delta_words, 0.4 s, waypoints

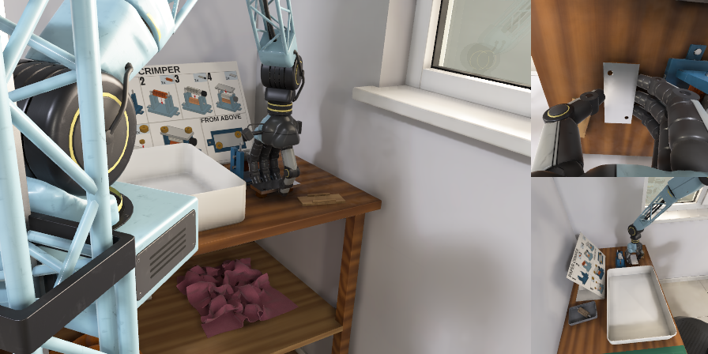R 46 491 1229, 0 100 -1, -54 0 84, 46, tips 0 -36 176, 30 34 178, 0 34 178, -30 34 178. Camera 522, 2 36 93, 100 -4 0

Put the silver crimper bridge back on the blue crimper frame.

R left 2 up 61 away 3 tipaway 0 close 15t500520494i500488497m500488497r500488497
